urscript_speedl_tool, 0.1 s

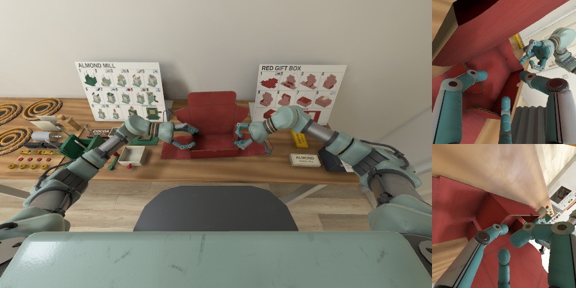R 95 536 383, -71 70 2, -70 -71 -7, 9, tips 0 0 147, 17 9 109, -16 9 109. L -106 522 411, 92 38 11, 38 -93 1, 62, tips 0 39 147, 35 -21 147, -33 -15 146. Base. Head 0 55. Camera 617, 0 82 57, 100 0 0

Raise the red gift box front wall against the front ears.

speedl(in_tool([0.000, 0.000, 0.000, 0.00, 0.00, 0.00]), a=5) # right
rq_move(226) # right
set_thumb([0.000, 0.000, 0.000]) # right
set_index([0.000, 0.000, 0.000]) # right
set_middle([0.000, 0.000, 0.000]) # right
speedl(in_tool([0.005, 0.004, 0.005, -0.05, 0.04, 0.02]), a=5) # left
rq_move(115) # left
set_thumb([0.000, 0.000, 0.000]) # left
set_index([0.014, -0.005, 0.000]) # left
set_middle([-0.014, -0.015, 0.004]) # left
set_base([0.000, 0.000, 0.00])
set_head([0.00, 0.00])
